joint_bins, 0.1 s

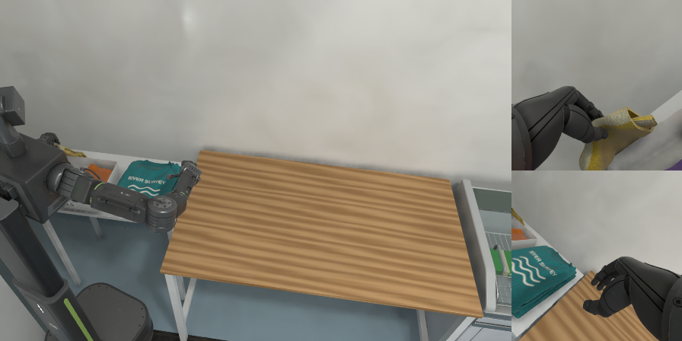R joints 41 86 -60 107 114 -27 -29, 473 -323 329, 10 24 -97, 85 48 21, 27, tips 13 19 105, 18 59 106, 3 59 105, -10 59 102, -23 61 92. L joints 64 77 -118 113 -28 -60 127, 453 420 204, 44 16 -89, -84 -28 -47, 8, tips 10 -22 106, 18 -43 106, 3 -43 106, -11 -39 102, -23 -40 92. Torso joints 928. Base. Camera -519 -1106 1651, 63 29 -72, 44 -90 3

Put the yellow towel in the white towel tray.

128 128 128 128 128 128 128 85 128 128 128 128 128 128 128 128 128 128 128 128 128 128 128 125 128 128 129 124 124 130 0 128 128 128 128 128 128 128 128 128 128 128 128 128 128 128 128 128 128 128
